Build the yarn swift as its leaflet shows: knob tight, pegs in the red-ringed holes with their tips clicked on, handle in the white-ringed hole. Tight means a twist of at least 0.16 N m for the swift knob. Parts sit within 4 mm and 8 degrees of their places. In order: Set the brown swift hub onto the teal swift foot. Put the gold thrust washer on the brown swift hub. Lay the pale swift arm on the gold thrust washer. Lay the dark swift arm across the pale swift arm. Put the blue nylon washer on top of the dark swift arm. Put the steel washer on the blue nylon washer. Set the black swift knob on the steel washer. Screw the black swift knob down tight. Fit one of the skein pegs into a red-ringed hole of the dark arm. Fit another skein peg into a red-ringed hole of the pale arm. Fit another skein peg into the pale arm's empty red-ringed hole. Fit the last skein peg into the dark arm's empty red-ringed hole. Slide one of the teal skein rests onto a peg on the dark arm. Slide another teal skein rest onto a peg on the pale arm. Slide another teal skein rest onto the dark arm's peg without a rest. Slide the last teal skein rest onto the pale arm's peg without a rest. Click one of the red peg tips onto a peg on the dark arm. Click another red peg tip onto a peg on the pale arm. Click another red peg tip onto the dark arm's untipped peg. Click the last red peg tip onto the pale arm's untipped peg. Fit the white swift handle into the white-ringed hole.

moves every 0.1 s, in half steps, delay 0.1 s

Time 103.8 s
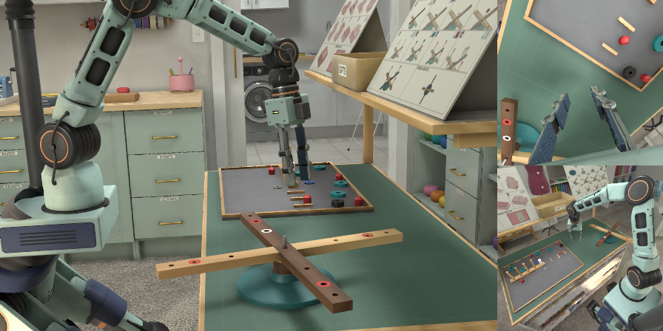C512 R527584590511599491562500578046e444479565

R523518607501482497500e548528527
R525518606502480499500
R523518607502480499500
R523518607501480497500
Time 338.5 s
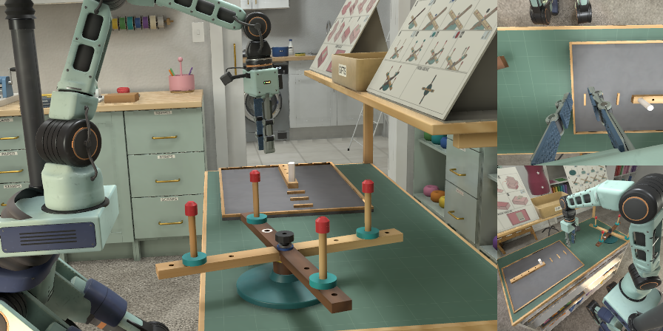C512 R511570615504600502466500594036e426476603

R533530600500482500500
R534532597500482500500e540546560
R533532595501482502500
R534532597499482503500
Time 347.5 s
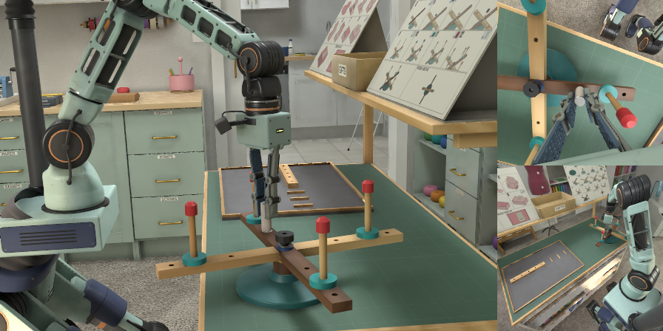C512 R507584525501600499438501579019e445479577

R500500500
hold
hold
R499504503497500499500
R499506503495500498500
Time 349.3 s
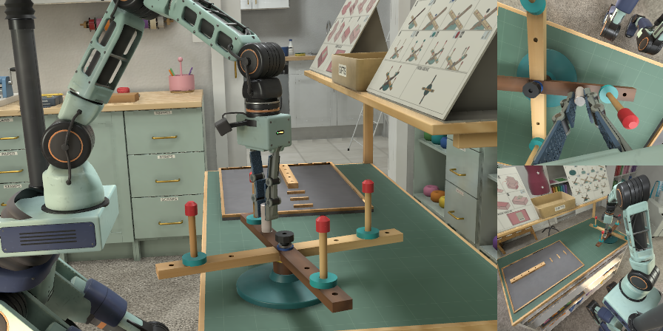C512 R507584525499600500438499579019e446479576

hold
hold
hold
R500496500
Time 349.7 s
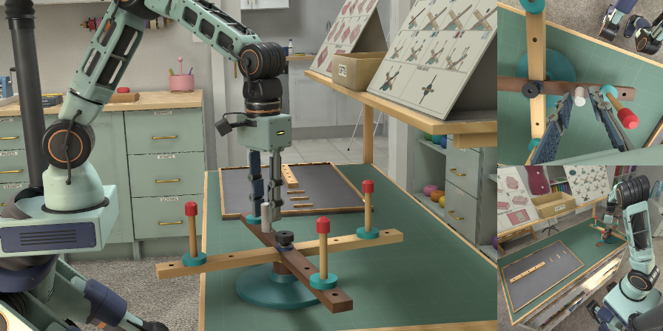C512 R507584525500600501438499579036e446479576

R499478498
R496456497497498499500
R486428494496494500500
R475408490492490502512
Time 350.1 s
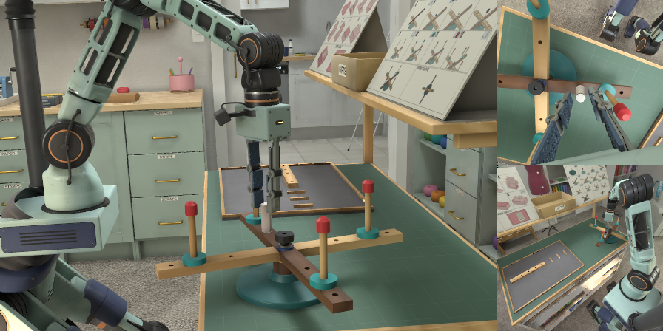C512 R506575524500600499437501577036e441476576

R465412493490488503500e439474509
R461424502489488501522
R457444526495496498500
R457456544503508496500
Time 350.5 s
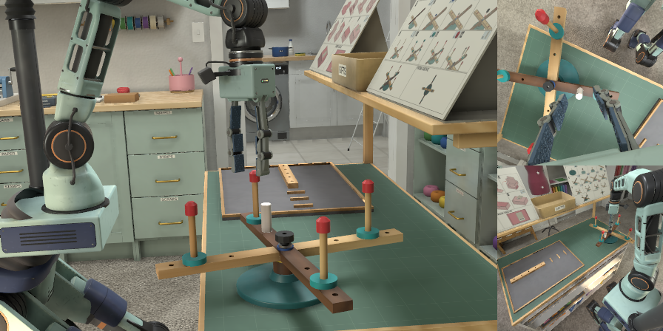C512 R499560524500600492431506573060e430472577

R463470546504514495500
R469480536504514495500
R481490521505508497500
hold
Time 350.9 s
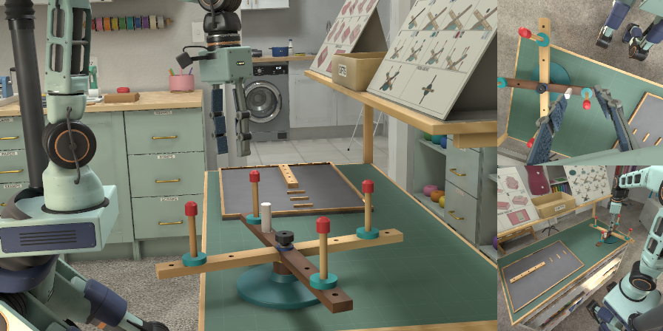C512 R491554533504600495438506578060e412468573

hold
R500500500
hold
hold
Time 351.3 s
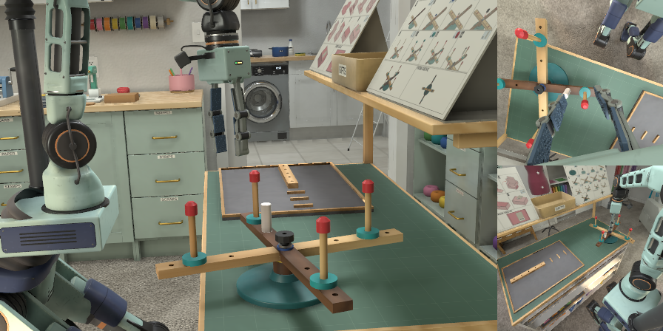C512 R491554533503600496439505579060e411467572

hold
hold
hold
hold
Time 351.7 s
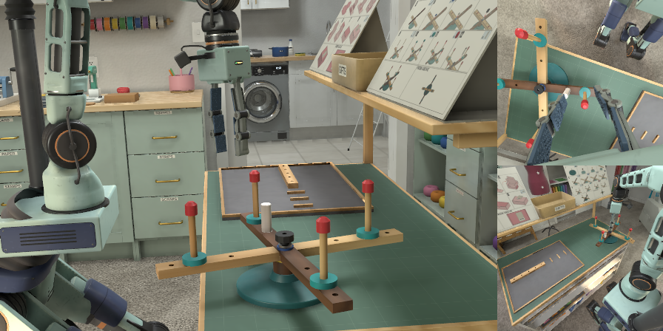C512 R491554533503600496438505579060e411467572

hold
hold
hold
hold
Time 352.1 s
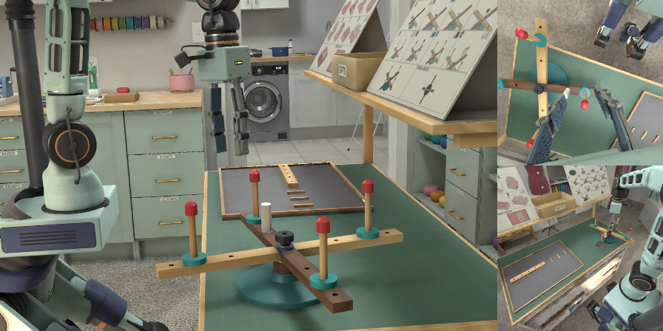C512 R491554533503600496438505579060e411467572

done
